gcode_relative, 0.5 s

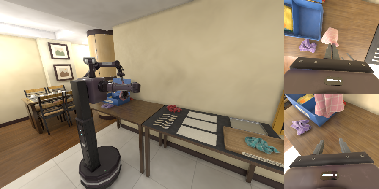R 447 -99 207, 54 55 -64, 72 -70 0, 51. L 575 52 436, 21 -2 -98, 6 -100 4, 3. Base. Camera -634 -1132 656, 80 54 -26, 56 -83 -3

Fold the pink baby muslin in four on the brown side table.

T2 G91 G1 X0.0 Y0.0 Z0.0 A0.0 B0.0 C0.0 S5.4
